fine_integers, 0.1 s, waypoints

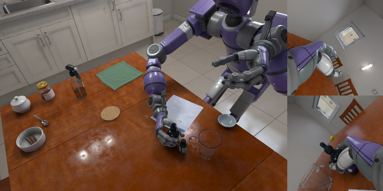R 591 177 828, -23 97 -10, 97 23 1, 17, tips 16 25 124, 21 61 125, 4 54 125, -13 61 122. L 557 288 1197, 90 -43 -2, -43 -90 6, 44, tips 15 -17 124, 24 -76 125, 6 -76 125, -10 -40 66. Camera 910 519 1487, -36 -65 -67, -83 55 -9
59130,17702,82780,-10960,-13958,-9991,1689,1554,2547,12387,2094,6069,12496,401,5404,12539,-1269,6123,12180,55655,28786,119668,19859,-3884,19250,4380,1505,-1737,12390,2376,-7638,12533,598,-7596,12483,-972,-4007,6643

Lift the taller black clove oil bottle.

59205,17604,82734,-10970,-13954,-9986,0,2054,6747,10387,1994,3569,11395,501,4104,11739,-1169,5323,11879,55652,28789,119661,19861,-3885,19247,4343,1517,-1703,12394,2374,-7658,12536,580,-7559,12490,-970,-4006,6628
